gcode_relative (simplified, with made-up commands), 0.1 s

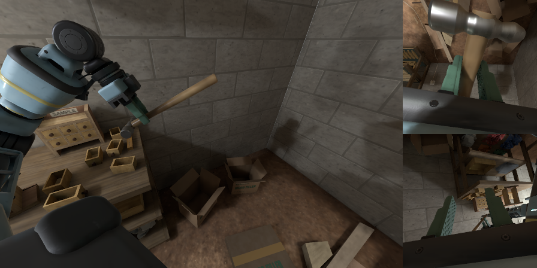R 469 -379 1098, -6 76 -64, -100 -8 1, 44. L 416 379 1140, 29 -33 -90, 76 65 1, 23. Base. Head 31 34. Camera 189 45 1330, 71 42 -57, 51 -86 0

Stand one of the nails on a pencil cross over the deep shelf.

T2 G91 G1 X0.0 Y0.0 Z0.0 A0.0 B0.0 C0.0 S0.0
M100 (base) 3.8 2.5 1.8
